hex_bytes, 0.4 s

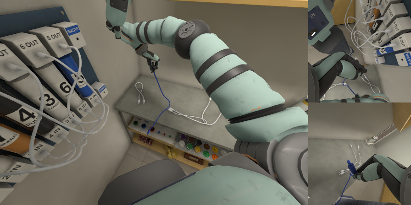R -3 320 507, -1 100 -4, 100 0 -3, 0, tips 13 34 105, 14 45 106, 6 38 52. L -116 87 353, -38 61 70, 11 -72 69, 0, tips 12 -43 101, 20 -37 104, 2 -41 105. Base. Head -20 48. Camera 1492, 1 76 65, 100 -1 0

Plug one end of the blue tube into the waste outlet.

800800800800800800FFE800800800800800800800800800800800800800800800FFF7EF8B684781078D82A8007DC818800800800800800
